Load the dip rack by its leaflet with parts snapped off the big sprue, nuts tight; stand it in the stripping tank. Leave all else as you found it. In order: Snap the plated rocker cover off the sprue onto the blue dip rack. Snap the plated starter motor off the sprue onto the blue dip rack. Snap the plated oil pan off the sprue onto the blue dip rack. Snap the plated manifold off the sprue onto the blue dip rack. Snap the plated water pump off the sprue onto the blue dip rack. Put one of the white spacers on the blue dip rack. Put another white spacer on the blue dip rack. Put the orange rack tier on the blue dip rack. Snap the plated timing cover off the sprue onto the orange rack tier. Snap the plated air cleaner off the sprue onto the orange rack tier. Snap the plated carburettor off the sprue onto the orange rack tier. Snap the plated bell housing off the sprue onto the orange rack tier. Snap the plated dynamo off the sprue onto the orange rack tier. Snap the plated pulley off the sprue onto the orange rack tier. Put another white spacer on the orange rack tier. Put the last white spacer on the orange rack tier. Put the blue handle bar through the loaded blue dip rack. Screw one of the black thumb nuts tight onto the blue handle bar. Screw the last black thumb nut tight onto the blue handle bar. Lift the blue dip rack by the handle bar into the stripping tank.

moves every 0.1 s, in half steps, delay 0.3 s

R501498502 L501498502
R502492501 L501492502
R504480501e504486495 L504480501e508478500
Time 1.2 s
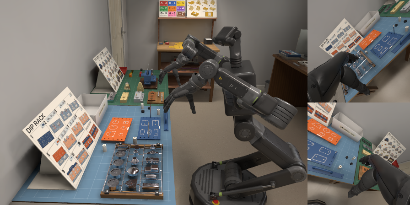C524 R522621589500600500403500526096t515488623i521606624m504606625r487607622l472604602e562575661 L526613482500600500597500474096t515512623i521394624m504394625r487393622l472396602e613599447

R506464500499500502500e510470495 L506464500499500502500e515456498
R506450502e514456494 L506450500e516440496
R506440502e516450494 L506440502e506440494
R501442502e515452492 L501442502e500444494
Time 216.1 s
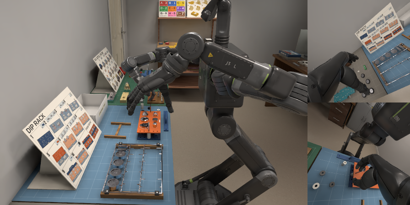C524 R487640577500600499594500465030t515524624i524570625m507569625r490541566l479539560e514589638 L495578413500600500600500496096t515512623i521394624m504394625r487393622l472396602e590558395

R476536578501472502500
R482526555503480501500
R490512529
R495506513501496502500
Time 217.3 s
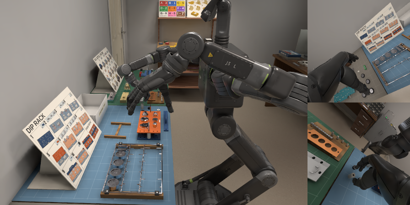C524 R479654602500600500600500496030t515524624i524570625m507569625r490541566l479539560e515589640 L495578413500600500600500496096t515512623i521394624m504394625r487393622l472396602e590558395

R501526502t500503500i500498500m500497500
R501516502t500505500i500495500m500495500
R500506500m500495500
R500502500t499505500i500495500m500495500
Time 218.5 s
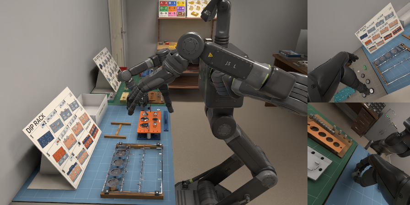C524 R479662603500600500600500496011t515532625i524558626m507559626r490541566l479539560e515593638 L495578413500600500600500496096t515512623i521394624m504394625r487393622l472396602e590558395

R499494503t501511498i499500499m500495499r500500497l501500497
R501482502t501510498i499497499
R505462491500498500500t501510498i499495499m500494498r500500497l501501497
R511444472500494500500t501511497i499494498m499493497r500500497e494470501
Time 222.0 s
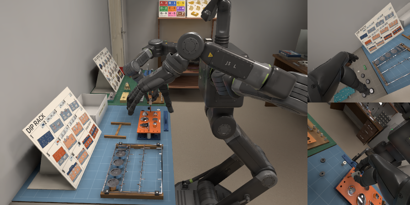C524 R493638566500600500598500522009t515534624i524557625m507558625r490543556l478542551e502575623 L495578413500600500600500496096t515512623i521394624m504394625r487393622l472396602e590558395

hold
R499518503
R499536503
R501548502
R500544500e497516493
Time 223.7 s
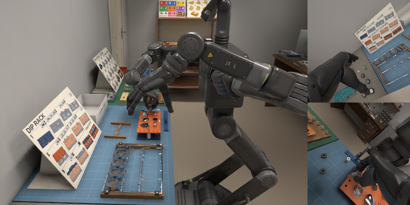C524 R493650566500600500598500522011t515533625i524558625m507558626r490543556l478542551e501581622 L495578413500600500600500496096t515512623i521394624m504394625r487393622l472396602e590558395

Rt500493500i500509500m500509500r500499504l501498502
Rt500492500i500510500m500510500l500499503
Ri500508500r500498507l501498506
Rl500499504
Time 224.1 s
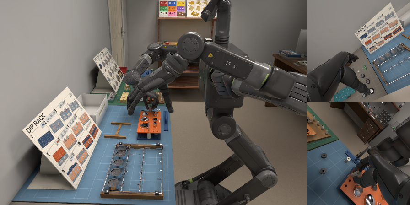C524 R493650566500600500598500522016t515530625i524561625m507562626r490543556l478542551e501581622 L495578413500600500600500496096t515512623i521394624m504394625r487393622l472396602e590558395

Rr500500504
Rr500500502l500500502
Rr500500502
Rl500500502
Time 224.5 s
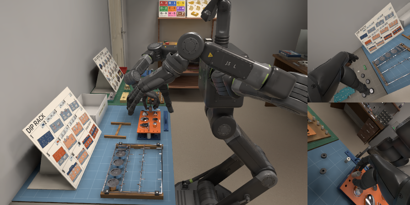C524 R493650566500600500598500522032t515523625i524570625m507571626r490541562l479540556e501581622 L495578413500600500600500496096t515512623i521394624m504394625r487393622l472396602e590558395

Rr500500502
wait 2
R501488502l501499501
R501474502t500502500i500499500m500499500
R503460507
R510458515
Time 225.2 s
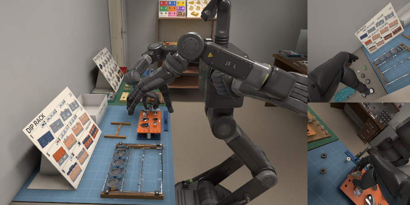C524 R493650566500600500598500522033t515523625i524570625m507571626r490541566l478540559e501581622 L495578413500600500600500496096t515512623i521394624m504394625r487393622l472396602e590558395

R520480528
R532510542
R542536555e532508547
R547546560
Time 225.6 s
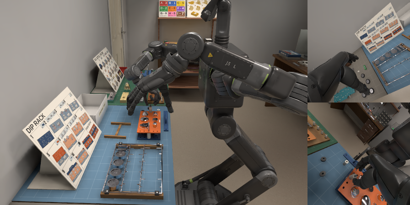C524 R494643567500600500598500522030t515525625i524569625m507570626r490541566l479539560e502578624 L495578413500600500600500496096t515512623i521394624m504394625r487393622l472396602e590558395

R541540551
R529528537
R514514520
R507508510
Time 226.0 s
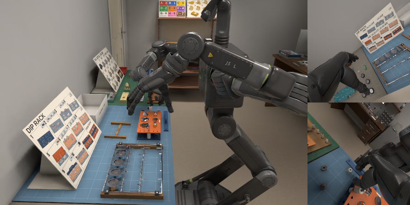C524 R501649576500600500598500522030t515525625i524569625m507570626r490541566l479539560e508579633 L495578413500600500600500496096t515512623i521394624m504394625r487393622l472396602e590558395

hold
hold
hold
R501514502
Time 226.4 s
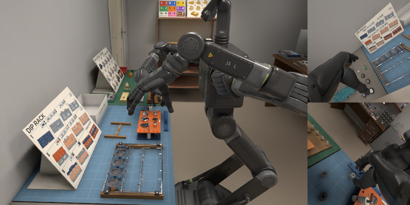C524 R505653581500600500598500522030t515525625i524569625m507570626r490541566l479539560e511581637 L495578413500600500600500496096t515512623i521394624m504394625r487393622l472396602e590558395

R504528503
R504536503
R502536504
R501532502
R499526503t500504500i500497500m500496500
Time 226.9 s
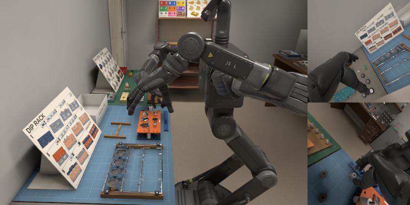C524 R505656581500600500598500522030t515525625i524569625m507570626r490541566l479539560e511583637 L495578413499600500600501496096t515512623i521394624m504394625r487393622l472396602e590558395

R499514503t500506500i500495500m500494500
R499506503t500506500i500495500
Rt500506500i500495500m500494500
Rt500506500i500495500m500494500
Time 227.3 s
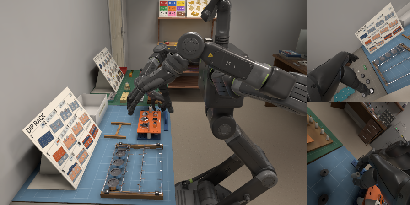C524 R506662581500600500598500522027t515526625i524568625m507568626r490541566l479539560e511586636 L495578413500600500600500496096t515512623i521394624m504394625r487393622l472396602e590558395

Rt500506500i500495500m500494500
Rt500502499i500495500m500499499
Rt500501499i500495500
Rt500503499i500498500m500497499
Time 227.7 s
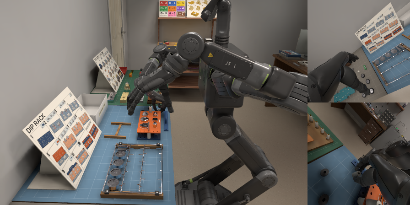C524 R506662581500600500598500522014t515533625i524562625m507561626r490541566l479539560e511587636 L495578413500600500600500496096t515512623i521394624m504394625r487393622l472396602e590558395

Rt500510498i499498499m499495499r500500499l500500499
Rt501515496i499497498m499493498r500500497l500500497
Ri499496498l501500497
R500494500t501512496m500493497r500500497
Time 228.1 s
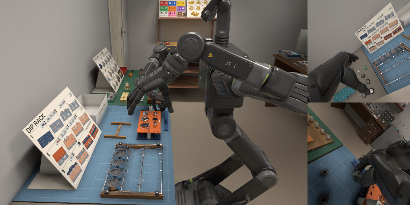C524 R506662581500600500598500522012t515533625i524558626m507561626r490541566l479539560e511587636 L495578413500600500600500496096t515512623i521394624m504394625r487393622l472396602e590558395

R501484502m500492497r500500497l501501497
R499460503
R499434503t500511497r500500497e502460508
R497422493r500500497l500500498e501460506
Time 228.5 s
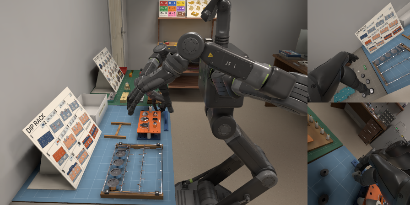C524 R506662581500600500598500522009t516536625i524558625m506561626r490541563l479539557e511587636 L495578413500600500600500496096t515512623i521394624m504394625r487393622l472396602e590558395

R495428480500502500500e493466495
R490446456500506500500t500512496i499496498r500501497l500500498e476476474
R483468428500508500500t500511497i499496499l500501498
R477478407499510498500
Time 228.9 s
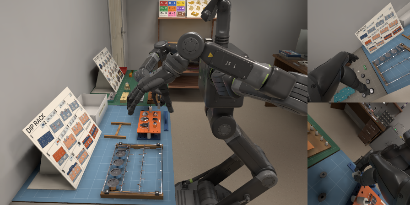C524 R505650580500600500598500522009t516535625i524558625m506561626r491541560l479540554e512581637 L495578413500600500600500496096t515512623i521394624m504394625r487393622l472396602e590558395

R476478396499510498500r499501498
R475476394500512500500l500501499e451498413
R475476394498512501500t499513495r499501499e456490415
R475474394498512501500t500514495i499495498m500491496r500501499
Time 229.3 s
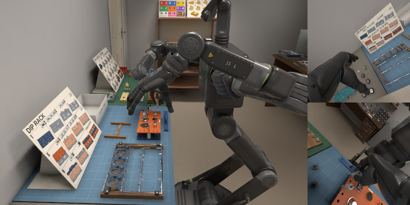C524 R502643566500600500599500517009t516535625i524558625m506561626r491541557l479541552e505578629 L495578413499600500600501496096t515512623i521394624m504394625r487393622l472396602e590558395

R476474391498512501500t500515495m500490496
R476474391498512501500t500513496m500491496
R476476391498512501500t500514495m499490495e477492402
R476476396500512500500t500515495e483488401
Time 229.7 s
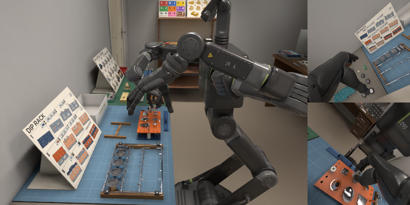C524 R498638545500600500600500509009t515536625i524558625m506561626r490543556l478541551e497577612 L495578413500600500600500496096t515512623i521394624m504394625r487393622l472396602e590558395

R476476400500512500500e489488405
R481480416498510501500
R485484438498506501500
R491490464498504501500
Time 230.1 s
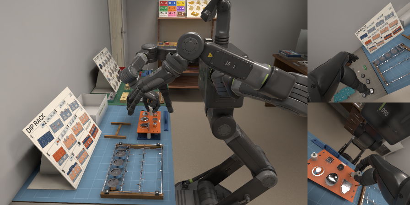C524 R494634526500600501600500502008t515536625i524557625m506560626r490543556l478541551e492576593 L495578413500600500600500496096t515512623i521394624m504394625r487393622l472396602e590558395

R497494486t499511497i499498499m500492497
R499498498
hold
hold
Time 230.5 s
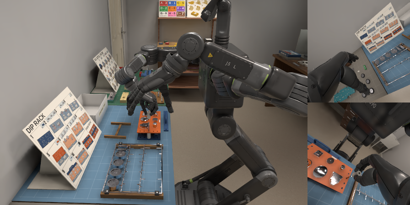C524 R491631512501600500600499496008t515536625i524557625m506560626r490543556l478541551e492576581 L495578413500600500600500496096t515512623i521394624m504394625r487393622l472396602e590558395

hold
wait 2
R501500502
R501504502
R501508502
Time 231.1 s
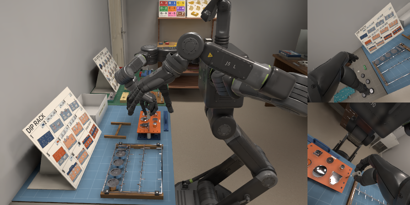C524 R491631512500600500600500496009t515535625i524558625m506561626r490543556l478541551e492576580 L495578413500600500600500496096t515512623i521394624m504394625r487393622l472396602e590558395

R499510503
R499510503
R500512504
R502512504
R500512504
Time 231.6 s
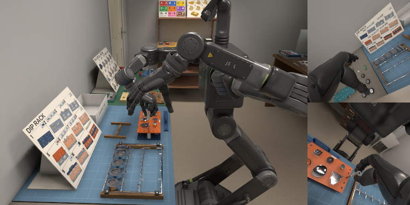C524 R491633512501600500600499496009t515535625i524558625m506561626r490543556l478541551e492577580 L495578413500600500600500496096t515512623i521394624m504394625r487393622l472396602e590558395

R501510502
R501512502
R501512502
R499512503
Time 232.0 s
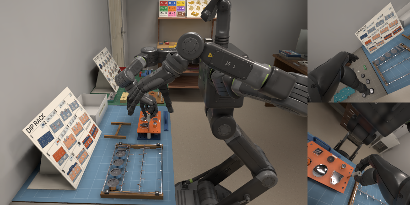C524 R491635512500600500600500496009t515535625i524558625m506561626r490543556l478541551e492578580 L495578413500600500600500496096t515512623i521394624m504394625r487393622l472396602e590558395

R499510503
R501508502
hold
hold
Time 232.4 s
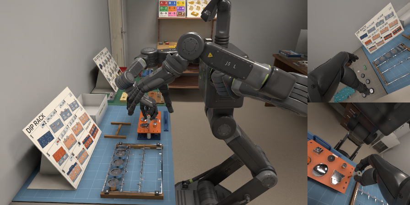C524 R491638512501600500600499496009t515535625i524558625m506561626r490543556l478541551e492580580 L495578413500600500600500496096t515512623i521394624m504394625r487393622l472396602e590558395

hold
R499516503e503524496
R499534503e505544496
R501546502e505546493
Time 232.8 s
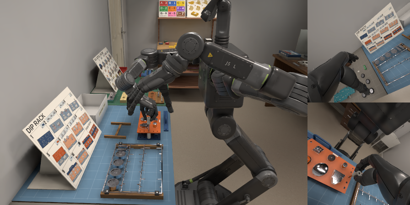C524 R491639512500600500600500496009t515535625i524558625m506561626r490543556l478541551e492581580 L495578413500600500600500496096t515512623i521394624m504394625r487393622l472396602e590558395

R500544500
R500536500
R500526500
R501514502
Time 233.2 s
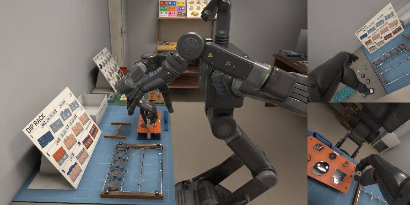C524 R491644512501600500600499496009t515535625i524558625m506561626r490543556l478541551e492587580 L495578413500600500600500496096t515512623i521394624m504394625r487393622l472396602e590558395

hold
Rt500512496m500491496
Rt499511496
hold
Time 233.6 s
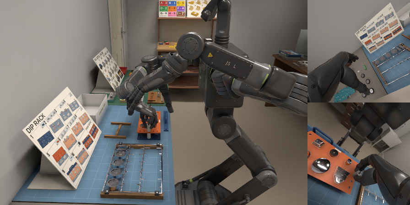C524 R491650512501600500600499496009t515535625i524558625m506561626r490543556l478541551e493590579 L495578413500600500600500496096t515512623i521394624m504394625r487393622l472396602e590558395

Rt499506499i500499500m500496499
Rt500500501i500501500m499500500
Rt500499500m500501500
Rt500499500i500502500m500502500
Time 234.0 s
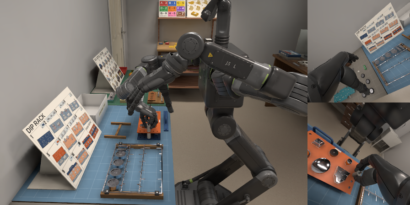C524 R491650512500600500600500496009t515535625i524558625m507561626r490543556l478541551e493590579 L495578413500600500600500496096t515512623i521394624m504394625r487393622l472396602e590558395

Rt500498499i500502500m500502500
Rt500497500i500503500m500503500
Rt500491499i500509500m500507499r500500503l500500502
Rt500490499i500510500m500508499r500499503l500499503
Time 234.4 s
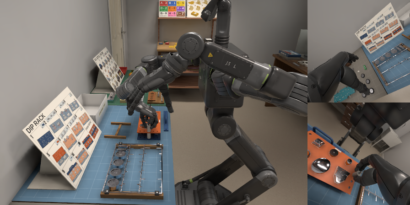C524 R491650512500600500600500496013t515533625i524560625m506563626r490543556l478541551e493590579 L495578413500600500600500496096t515512623i521394624m504394625r487393622l472396602e590558395

Rt500493499i500507500m500505499r500498507l501498506
Rm500502500r500499503l500499504
Rr500500502
Rr500500502l500500502
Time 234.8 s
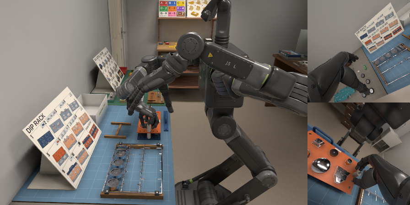C524 R491650512500600500600500496030t515525624i524569625m506570625r490542558l478541553e493590579 L495578413500600500600500496096t515512623i521394624m504394625r487393622l472396602e590558395

Rr500500503
Rr500500502
Rr500500502l500500502
hold
hold
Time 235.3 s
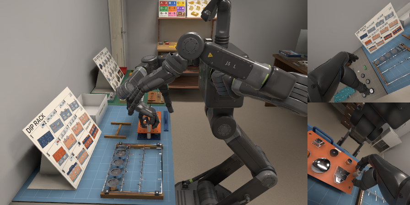C524 R491650512501600500600499496032t515523624i524570625m506571625r490541563l478540557e493590579 L495578413500600500600500496096t515512623i521394624m504394625r487393622l472396602e590558395

R500494500r500499501l501499501
R500486500
R501478502
R503472505t500502501i500499501m500497500
R507468519t500502500i500500501m500499499
R517468536t501507499i499497500m500496499r500500499l500501498
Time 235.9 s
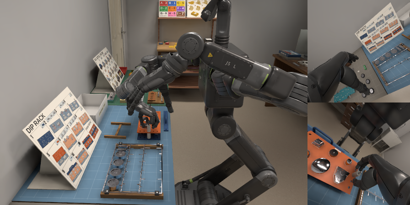C524 R491649512501600500600499496032t515523624i524570625m506571625r490540566l479539560e493590579 L495578413500600500600500496096t515512623i521394624m504394625r487393622l472396602e590558395

R532482567t500502500i500498500m500499500r500500501l500501500e501486575
R546496591500500500500t500506499i500496499m500497500r500500499l500500499
R555508609t499499501i500499500m500500501r500500501l500500501
R559510612
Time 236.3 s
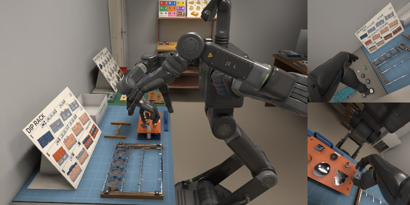C524 R492644515500600500600500496029t515526624i524570626m506569625r490540566l479539560e492587584 L495578413500600500600500496096t515512623i521394624m504394625r487393622l472396602e590558395

R559510612e533502609
R558510610e540498605
R557508608t500499500e547492606
R552508603
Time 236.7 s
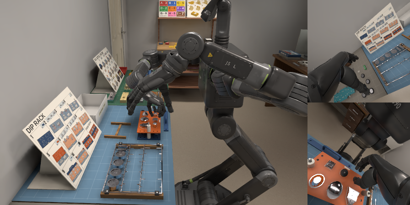C524 R502644534500600500600500496024t515528624i523567625m506567625r490540566l479539560e495587604 L495578413500600500600500496096t515512623i521394624m504394625r487393622l472396602e590558395

R539512581
R525518552
R512514525
R505508511
